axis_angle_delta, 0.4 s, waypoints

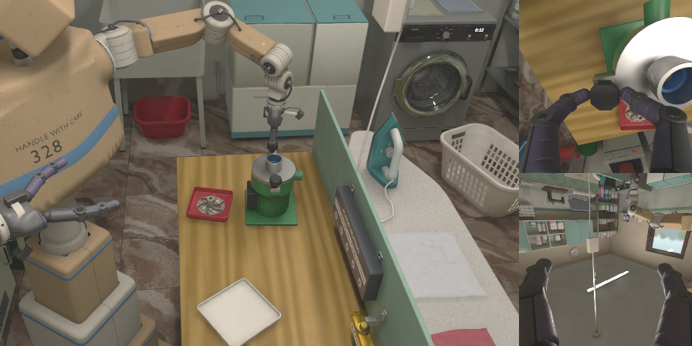R 364 -210 619, 23 97 -7, -97 24 4, 126, tips 0 -74 146, 0 74 147. L 351 584 203, 0 0 -100, 36 -93 0, 35, tips 0 26 145, 0 -26 146. Base. Camera 926 -703 1226, -34 70 -63, 88 47 5

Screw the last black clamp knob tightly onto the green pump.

right position: 0.0 0.0 0.0; rotation: 0.39 -0.92 -0.01 0.1
left position: -0.2 -0.1 0.0; rotation: -0.23 0.90 0.36 0.1; gripper: 4.2; thumb: 0.0 0.3 0.0; index: 0.0 -0.3 0.0
base: 0.0 0.0 0.0
